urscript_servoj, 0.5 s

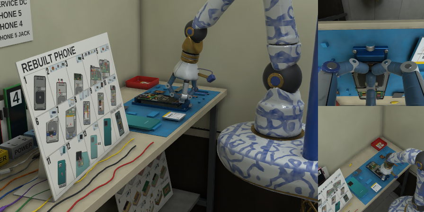R joints 11 4 1 135 4 29 -72, 407 -53 27, 21 0 -98, 50 86 10, 6, tips 0 -14 130, 9 5 129, -8 4 129. Torso joints 403. Base. Camera -145 1287 477, 41 -86 -31, -90 -43 0
servoj([0.1889, 0.0727, 0.0138, 2.3615, 0.0645, 0.5000, -1.2634])
rq_move(244)
set_thumb([0.000, -0.014, 0.130])
set_index([0.009, 0.005, 0.129])
set_middle([-0.008, 0.004, 0.129])
set_torso([0.403])
set_base([0.000, 0.000, 0.0000])

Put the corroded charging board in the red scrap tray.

servoj([0.1885, 0.0734, 0.0139, 2.3607, 0.0643, 0.5008, -1.2625])
rq_move(241)
set_thumb([0.000, -0.016, 0.133])
set_index([0.008, 0.005, 0.132])
set_middle([-0.009, 0.005, 0.133])
set_base([0.000, 0.000, 0.0001])
